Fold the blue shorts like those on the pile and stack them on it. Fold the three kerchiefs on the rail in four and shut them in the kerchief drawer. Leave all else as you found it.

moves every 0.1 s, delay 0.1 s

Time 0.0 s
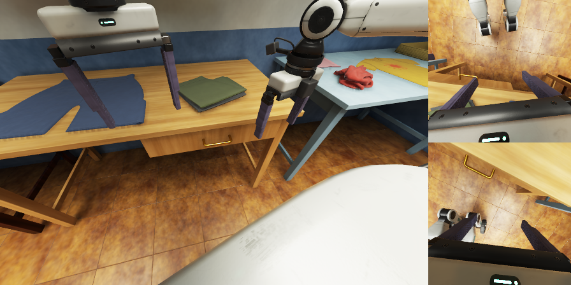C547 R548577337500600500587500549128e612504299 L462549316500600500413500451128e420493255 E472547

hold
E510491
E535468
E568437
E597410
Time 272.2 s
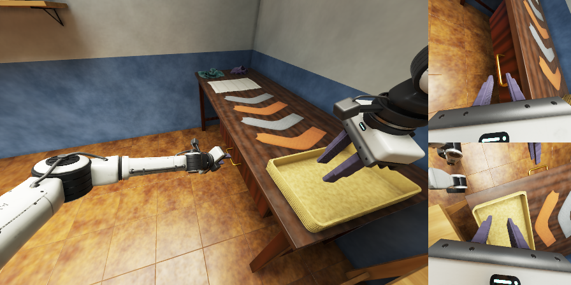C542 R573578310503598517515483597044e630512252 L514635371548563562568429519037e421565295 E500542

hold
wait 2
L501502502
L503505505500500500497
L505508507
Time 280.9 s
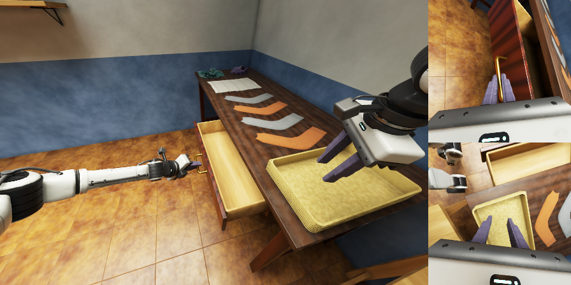C542 R573578310502599517515483597044e630512251 L478647370548562562567428520012e399566284 E500542

L471499495
L472499495
L472499495
L472499495
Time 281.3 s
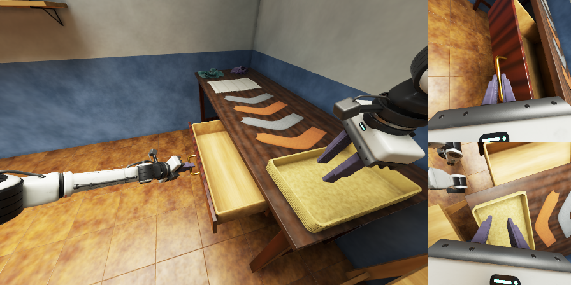C542 R573578310502599517515483597044e630512251 L470647368548562562567428520012e393564280 E500542

L471499495
L471499495
L471498495
L471498495
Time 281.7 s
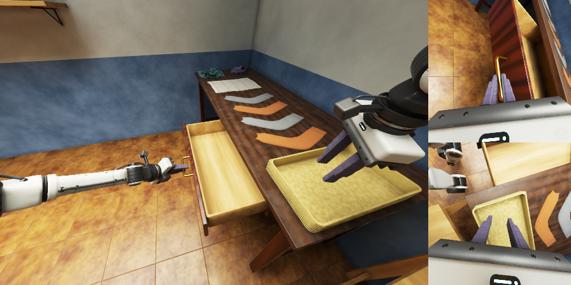C542 R573578310502599517515483597044e630512251 L461647365548562561567428520012e388562277 E500542

L472498496
L472498496
L471498495
L470498495
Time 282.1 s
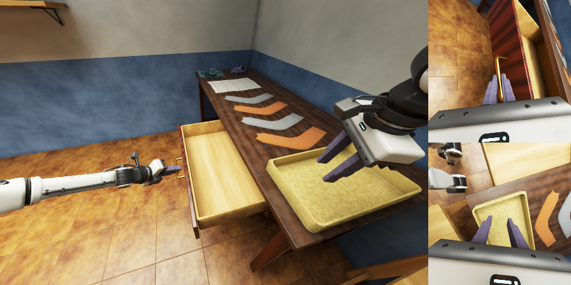C542 R573578310502599517515483597044e630512251 L453647363549562561567428520012e384560273 E500542

L471498496
L471498496
L471498496
L470498496
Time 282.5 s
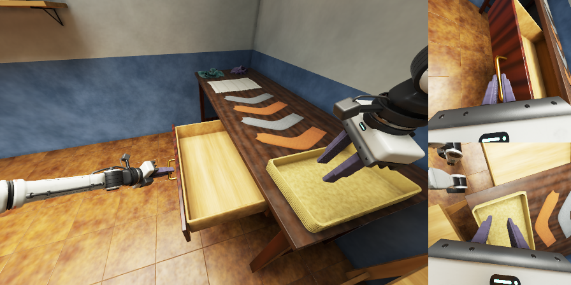C542 R573578310503599517515483597044e630512252 L445647361549562561567428520012e381557270 E500542

L470497496
L472497496
L477497498501499502500
L482497499
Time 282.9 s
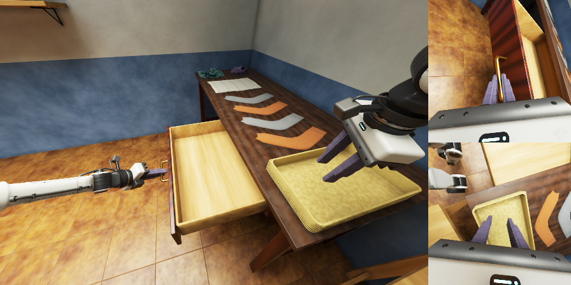C542 R573578310503599517515483597044e630512251 L436647358549562561567428520012e378554267 E500542

hold
hold
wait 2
L495497503
L500497504
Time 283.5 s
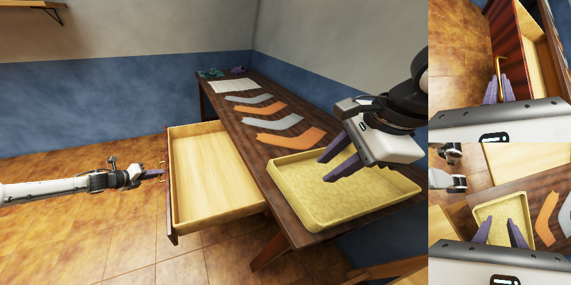C542 R573578310503599517515483597044e630512251 L434647358549563561567429520012e377553267 E500542

L509497507
L518498509
L527498511
R501501501 L533498513
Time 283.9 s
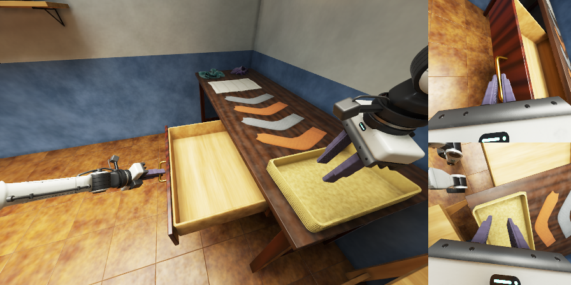C542 R573577311503598517515483597044e630513252 L436647359546564562569430521012e378554268 E500542

L533498513
L531498512
L529498512501501498500
L530498512
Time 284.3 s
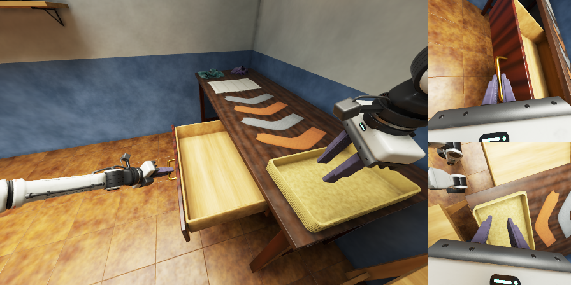C542 R573578310503598517515483597044e630513252 L446647362546564562569430521012e382557272 E500542

L530497512500502498500
L531497511501503497500
L532497511501503497500
L532497511501503498500
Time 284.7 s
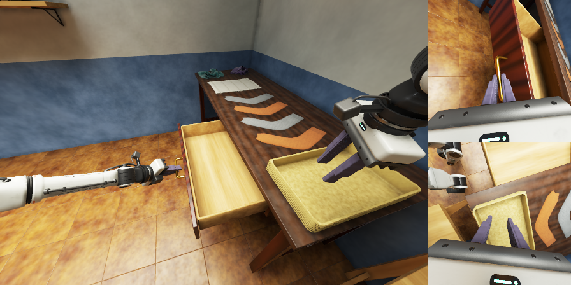C542 R573578310503598517515483597044e630513252 L455647364547563562568430521012e386560276 E500542

L533497510501504498500
L532497510
L532497510
L532497509501502499500
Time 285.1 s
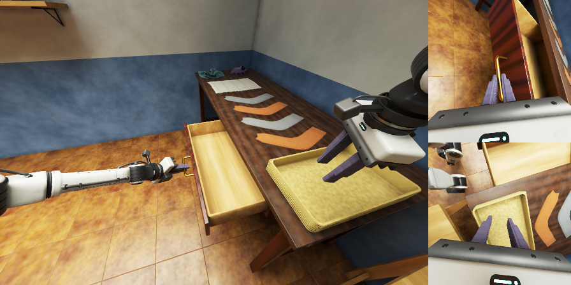C542 R573577310503598517515483597044e630513252 L465647367548563561568429520012e391561280 E500542

R500501501 L532496509
L533496509500502498500
L533496509
L532496509
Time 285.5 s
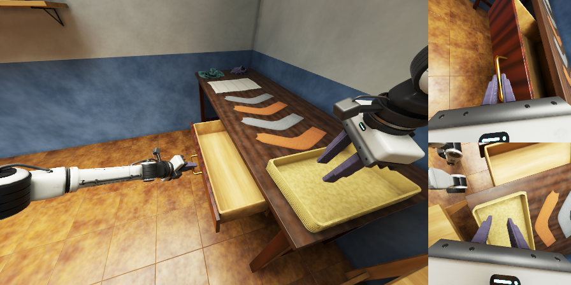C542 R573578310503598517515483597044e630512252 L475647370548564561568429520012e398563285 E500542

L532496508
L532496508
L533496508
L533496508
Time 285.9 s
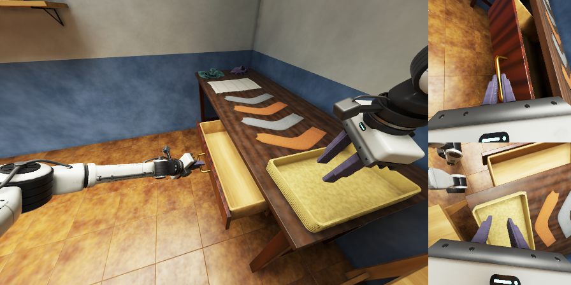C542 R573578310503598517515483597044e630512252 L484647372548564560568429520012e405564289 E500542

L533496507
L532496507
L533496507
L533496507
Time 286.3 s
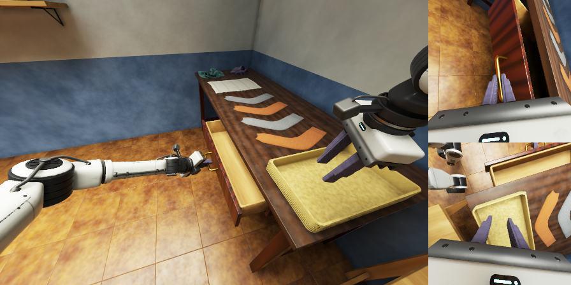C542 R573578310503598517515483597044e630512252 L494647375548564560568429520012e413565292 E500542

L533496507
L532496506
L532496506
L533496506
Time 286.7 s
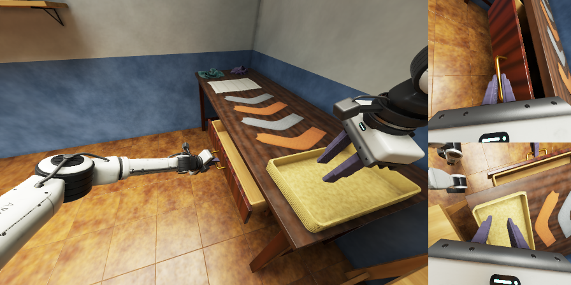C542 R573578310503598517515483597044e630512252 L504647378548564560568429520012e422565295 E500542

L534496506
L533496505
L528496504
L523496502
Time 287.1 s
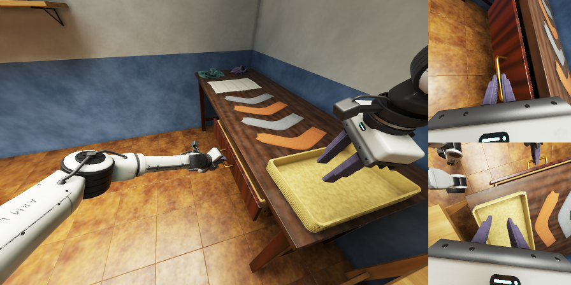C542 R573578310503598517515483597044e630512252 L513647381548564560568429520012e433565297 E500542

L518496501
hold
hold
hold
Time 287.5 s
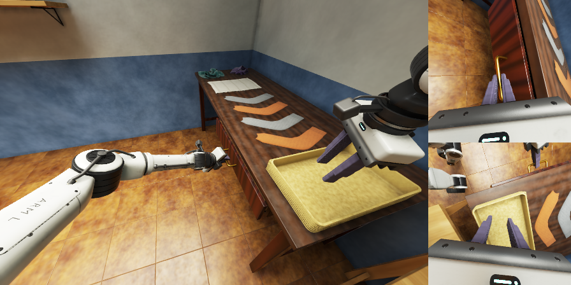C542 R573578310503598517515483597044e630512252 L516647381548564560568429520012e437565298 E500542

hold
L512495499
L513495499
L514495500
L515495500
L515495500
L515495500
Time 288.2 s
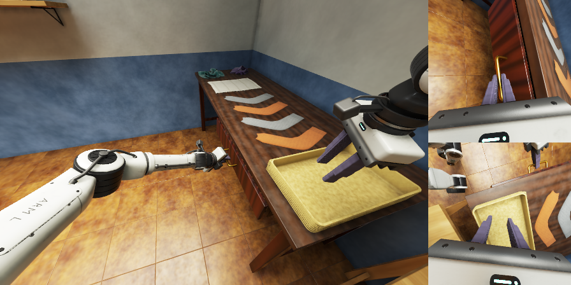C542 R573578310503598517515483597044e630512252 L517647382548564560568429520012e438564298 E500542

L515495500
L515495500
L515495500
L515495500
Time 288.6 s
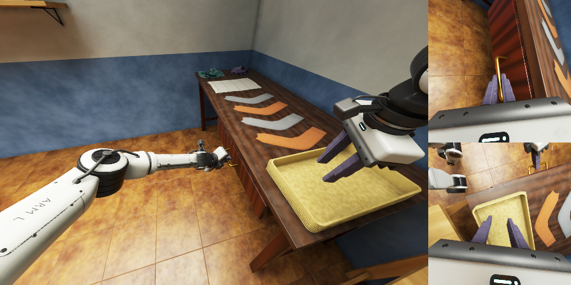C542 R573578310503598517515483597044e630512252 L519647382548564560568429520012e440564298 E500542

L515495500
L515495500
L515495500
L515495500
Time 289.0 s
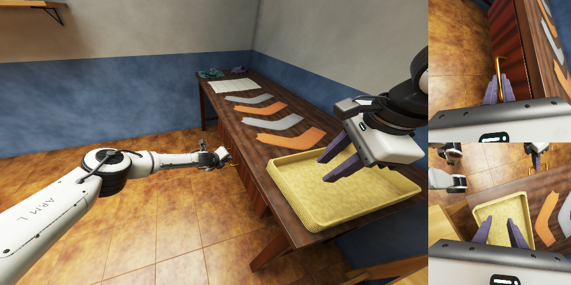C542 R573578310503598517515483597044e630512252 L520647382548564560568429520012e441564298 E500542

L515495499
L515495499
L515495499
L515495499
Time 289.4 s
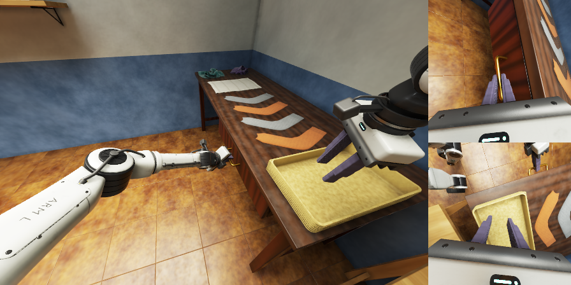C542 R573578310503598517515483597044e630512252 L521647383548564560568429520012e443564298 E500542

L516495499
L516495500
L516495499
L515495499
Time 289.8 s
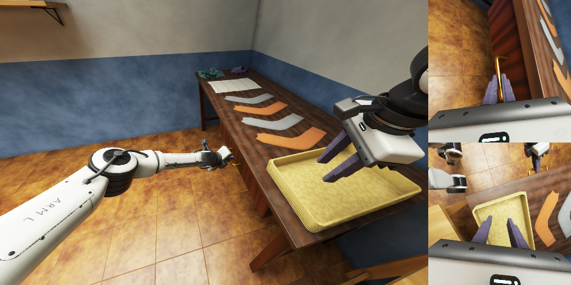C542 R573578310503598517515483597044e630512252 L523647383548564560568429520012e445564298 E500542

L515495499
L516495500
L518495500
L501500500500500500500
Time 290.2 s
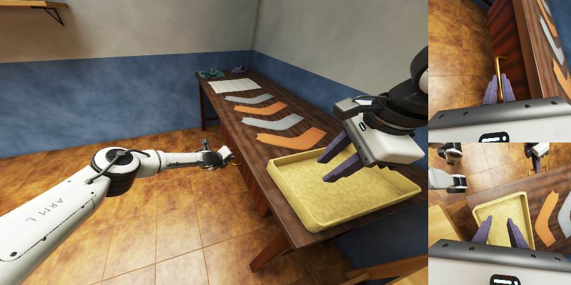C542 R573578310503598517515483597044e630512252 L523647384548564560568430521012e447563298 E500542

hold
L501500500
hold
R499500501 L501500500
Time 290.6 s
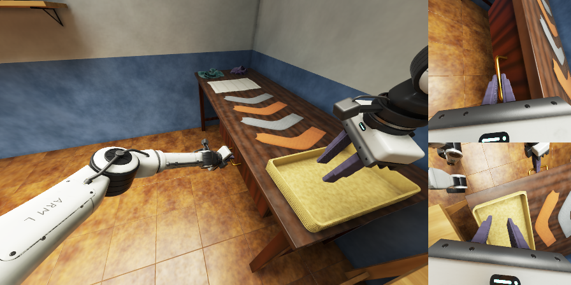C542 R573578310503598517515483597044e630512252 L522647383547564560568430521012e446563298 E500542

hold
E502500
E516495
E542486
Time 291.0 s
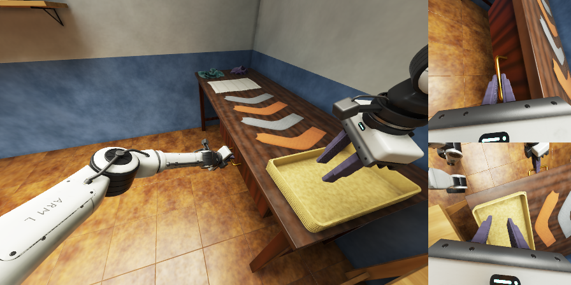C542 R573578310503598517515483597044e630512252 L523647383548564560568430521012e446563298 E500542

R501500500 L501500500 E574475
E605465
E630457
E646451
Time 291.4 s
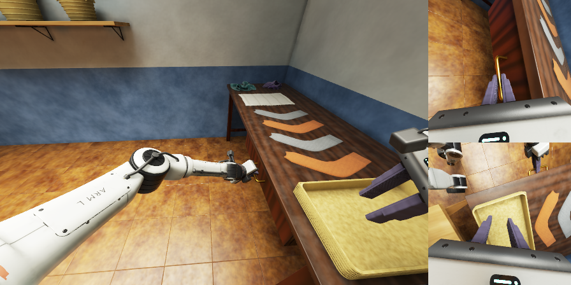C537 R591579288507598516540483590044e631514216 L562649371562564546571430502012e465565309 E515537

E653449
E649450
E636455
E614462
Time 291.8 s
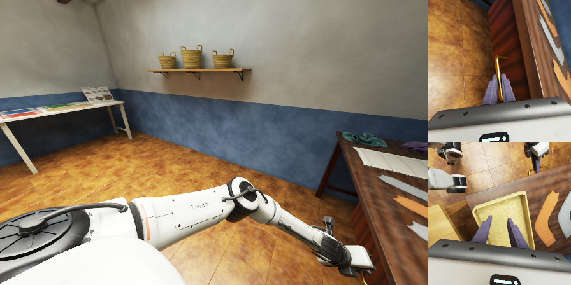C525 R608584220515598508586483547044e597519139 L635653304577564499558430459012e520570313 E552525

E584472
E549484
hold
hold
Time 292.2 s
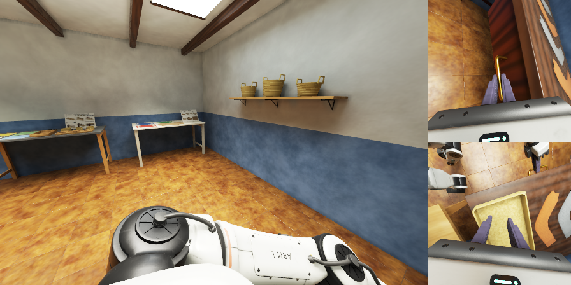C517 R596587177517598502598483508044e552522108 L655656243570564468536430439012e553573298 E576517

hold
hold
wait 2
E499500
E486504
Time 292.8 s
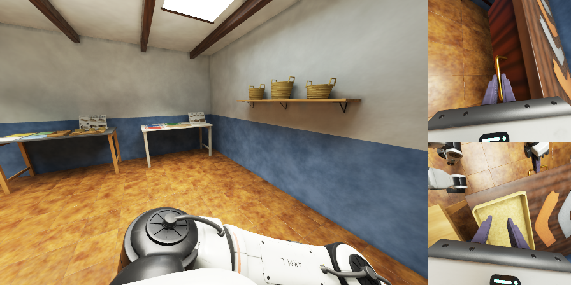C516 R594587174517598501598483506044e549522106 L655657239569564466535430438012e555573296 E578516

E461513
E429524
E398534
E372542
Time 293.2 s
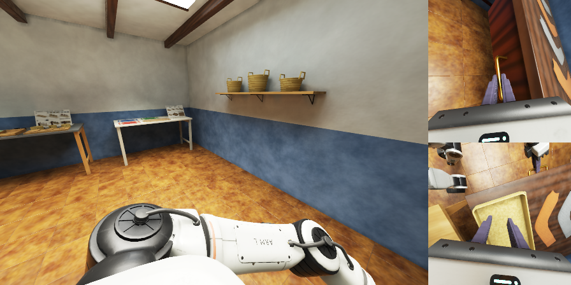C520 R603586193517598504595483524044e571521118 L650655268574564480546430445012e541572305 E567520

E355548
E347551
E350550
E362546
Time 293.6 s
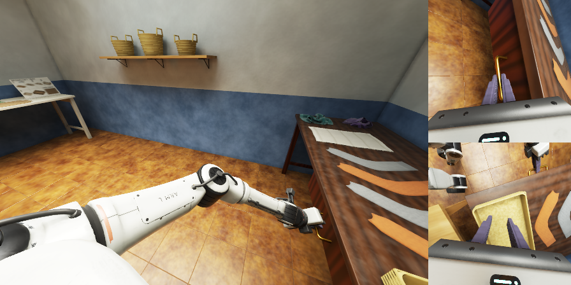C532 R604581260511598513563483575044e622516180 L599651348572564527569430482012e489567315 E531532

E384539
E413529
L501500500 E447518
hold
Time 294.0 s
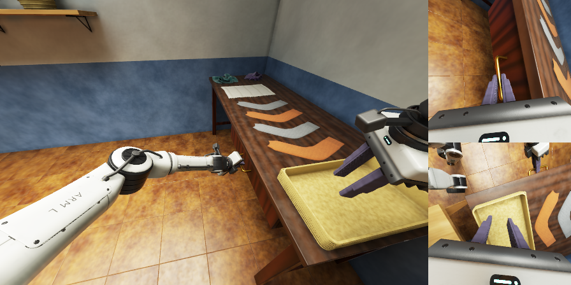C541 R577578306504598517521483596044e631513245 L531647382551564558569430517012e449564301 E503541

hold
hold
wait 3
L500500500500500500518
hold
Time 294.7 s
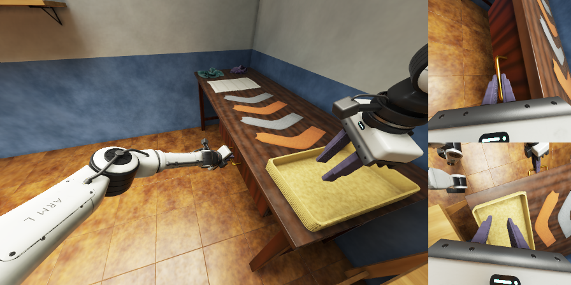C542 R573578311503598517515483597044e630512252 L522647383548564560568430521012e446563298 E500542

hold
L499501500
hold
hold
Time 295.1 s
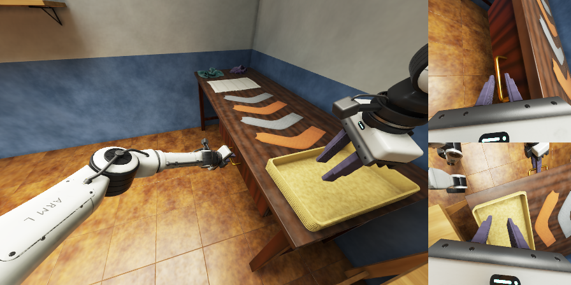C542 R573578311503598517515483597044e630512252 L522647383548564560568430521030e445563298 E500542

hold
hold
hold
L499500500
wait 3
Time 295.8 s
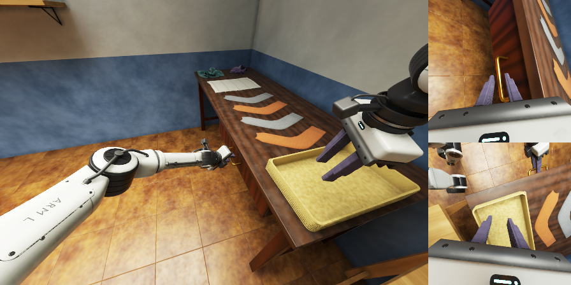C542 R573578311503598517515483597044e630512252 L522647383548564560568430521030e445563298 E500542

L495495494
L491488488500500500503
L485480482
L480475477499500500500
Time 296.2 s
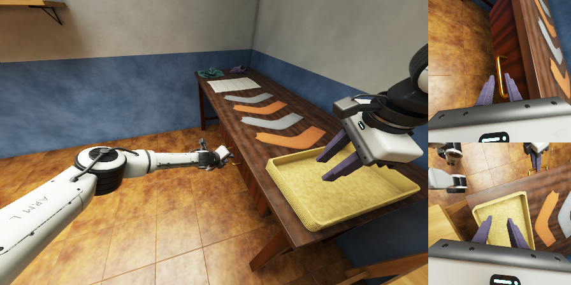C542 R573578311503599517515483597044e630512252 L519644380547564560568430521030e439563298 E500542

L476474476494497500500
L474477475489494501500
L472480473486493502500
L471481473485493502500
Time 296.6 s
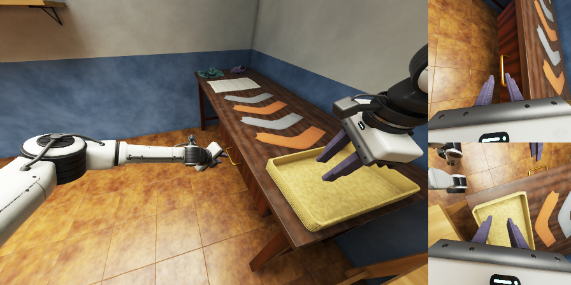C542 R573578311502599517515483597044e630512252 L509633369543570556567433532033e422554298 E500542

L470481473485493502500
L470482473486493502504
L470483473486493501500
L469483473486493501500
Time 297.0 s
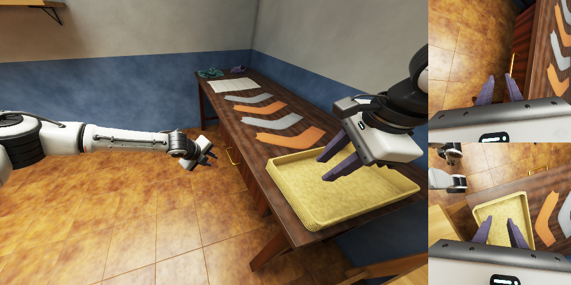C542 R573578311502599517515483597044e630512252 L496624357536581545564443552033e411540296 E500542

L469482473486493502500
L468482473485493502504
L468482474485493502500e479482486
L468482474486493502500e480483485
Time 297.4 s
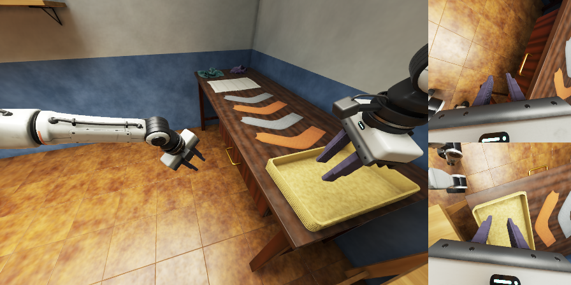C542 R573578311502599517515483597044e630512252 L482616345531590531558456569038e400532291 E500542

L468482475486493502500e480486484
L468482475486493502503e481491484
L467481476487494502500e482490483
L467481477488496503500
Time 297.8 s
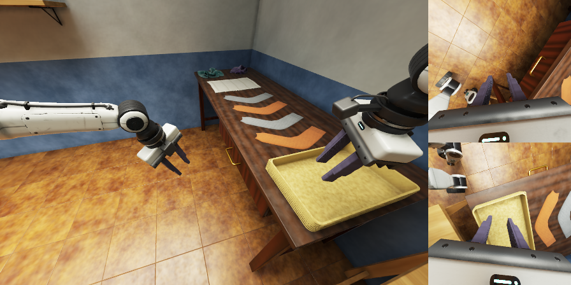C542 R573578311502599517515483597044e630512252 L468608334526595516551472581041e391526283 E500542

L466481478492499504500
L465480480496502505503
L464480482497503506500
L464481484497503507500
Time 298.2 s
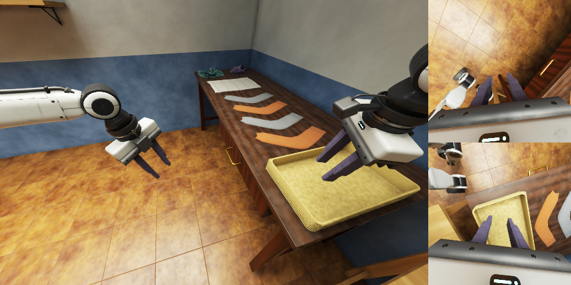C542 R573577311502598517515483597044e630512252 L453599325520598508552483584044e383523274 E500542

L464481485498504507500e487492480
L463481486498504506504e487494479
L462481486498503506500e488496479
L462481488498503506500
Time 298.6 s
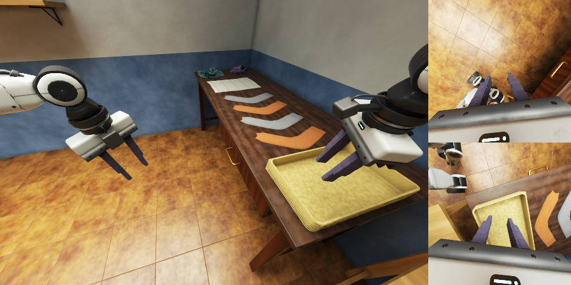C542 R573578311502598517515483597044e630512252 L437590318512599504558490581048e376521265 E500542

L462481489498504507500
L462482489498504507500
L469485492498502505500
L478490495498501503503
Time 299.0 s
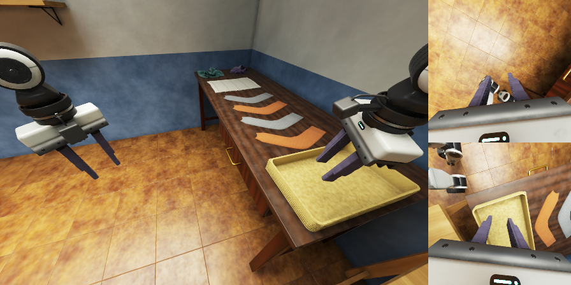C542 R573578311502599517515483597044e630512252 L421582313503600501562497578048e371521255 E500542

L489495497499501502500
hold
hold
L500500500
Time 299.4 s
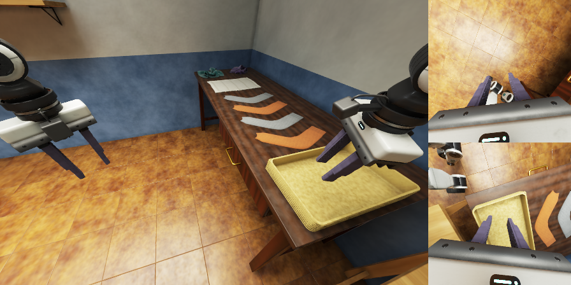C542 R573578311503598517515483597044e630512252 L417580312501600500563499578051e370521253 E500542

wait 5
L501500500
hold
hold
hold
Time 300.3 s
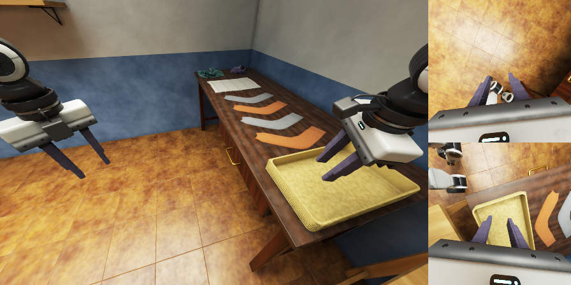C542 R573578311503598517515483597044e630512252 L417580312501600500563500578051e370521253 E500542

hold
B500500497
B500500492
B500500487
B500500484
B500500480
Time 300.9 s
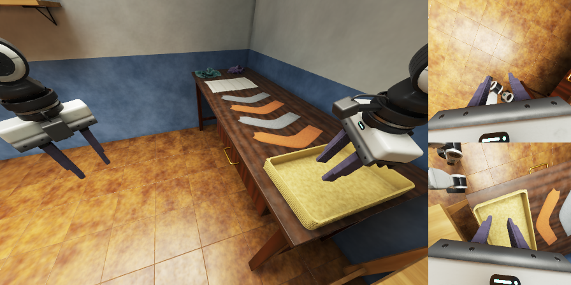C542 R573578311503598517515483597044e630512252 L417580312501600500563500578051e370521253 E500542

R500500499 L500500501 B500500476
B500500472
R501500500 B500500468
L501500500 B500500464
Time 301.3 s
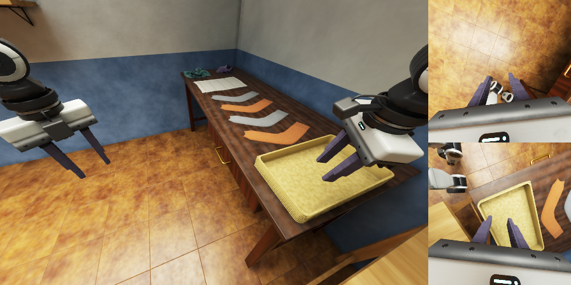C542 R573578311503598517515483597044e630512252 L417580312501600500563500578051e370521253 E500542

B500500461
B500500458
B500500454
B500500450
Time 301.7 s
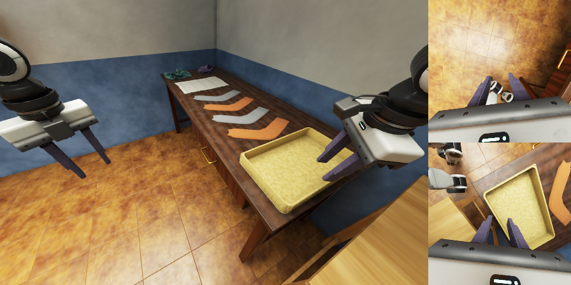C542 R573578311502598517515483597044e630513252 L417580312501600500563500578051e371521253 E500542

B500500446
B500500443
R500500499 B500500441
B500500438
